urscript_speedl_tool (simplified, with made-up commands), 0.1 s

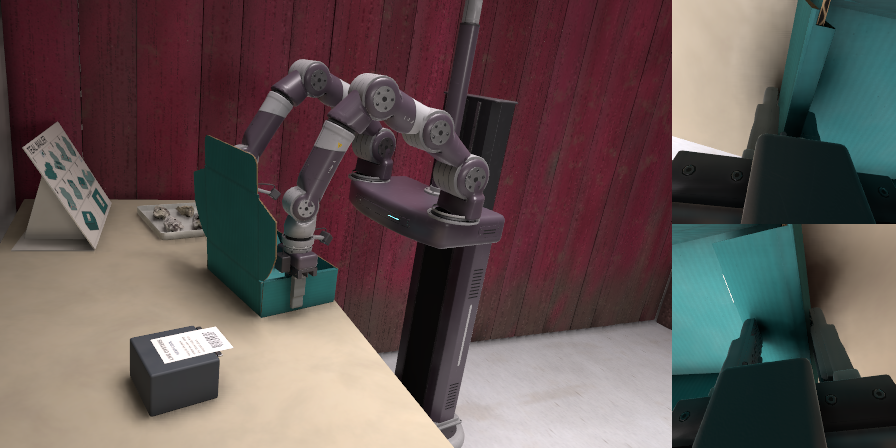R -191 487 1271, 6 99 -11, -58 13 80, 47. L -35 524 1059, 2 100 0, -59 1 81, 13. Base. Camera 551, 3 30 95, 99 -11 0

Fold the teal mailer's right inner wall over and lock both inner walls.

right: speedl(in_tool([-0.001, -0.004, -0.003, 0.00, 0.00, 0.00]), a=5)
right: rq_move(112)
left: speedl(in_tool([0.000, 0.000, 0.000, 0.00, 0.00, 0.00]), a=5)
left: rq_move(254)
set_base([0.000, 0.000, 0.00])
